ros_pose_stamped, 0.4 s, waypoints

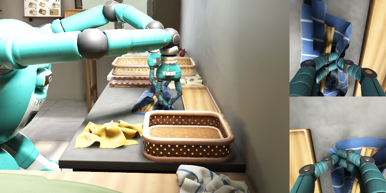R 645 -109 36, 0 0 -100, -100 1 0, 0, tips 0 -6 142, 12 6 145, -12 7 145. L 625 47 55, 14 0 -99, 99 -1 14, 0, tips 0 7 142, 12 -7 145, -12 -7 145. Base. Camera 609 -1269 391, -4 96 -27, 100 4 0
right_pose: {position: {x: 0.6453, y: -0.1093, z: 0.0357}, orientation: {x: 0.705, y: -0.709, z: 0.002, w: 0.001}}
right_gripper: {position: 0.0000}
right_thumb: {thumb_x: 0.0000, thumb_y: -0.0058, thumb_z: 0.1423}
right_index: {index_x: 0.0115, index_y: 0.0063, index_z: 0.1445}
right_middle: {middle_x: -0.0115, middle_y: 0.0067, middle_z: 0.1450}
left_pose: {position: {x: 0.6255, y: 0.0470, z: 0.0548}, orientation: {x: 0.708, y: 0.703, z: 0.050, w: 0.053}}
left_gripper: {position: 0.0000}
left_thumb: {thumb_x: 0.0000, thumb_y: 0.0065, thumb_z: 0.1422}
left_index: {index_x: 0.0115, index_y: -0.0070, index_z: 0.1449}
left_middle: {middle_x: -0.0115, middle_y: -0.0069, middle_z: 0.1448}
base: {forward: 0.0000, left: 0.0000, turn_left: 0.000}

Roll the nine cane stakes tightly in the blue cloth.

right_pose: {position: {x: 0.6378, y: -0.1098, z: 0.0325}, orientation: {x: 0.705, y: -0.709, z: 0.001, w: 0.002}}
right_thumb: {thumb_x: 0.0000, thumb_y: 0.0042, thumb_z: 0.1373}
right_index: {index_x: 0.0115, index_y: -0.0006, index_z: 0.1411}
right_middle: {middle_x: -0.0115, middle_y: -0.0020, middle_z: 0.1415}
left_pose: {position: {x: 0.6142, y: 0.0472, z: 0.0432}, orientation: {x: 0.710, y: 0.701, z: 0.045, w: 0.048}}
left_thumb: {thumb_x: 0.0000, thumb_y: -0.0025, thumb_z: 0.1378}
left_index: {index_x: 0.0115, index_y: 0.0013, index_z: 0.1415}
left_middle: {middle_x: -0.0115, middle_y: 0.0017, middle_z: 0.1410}
base: {forward: 0.0000, left: 0.0001, turn_left: 0.000}
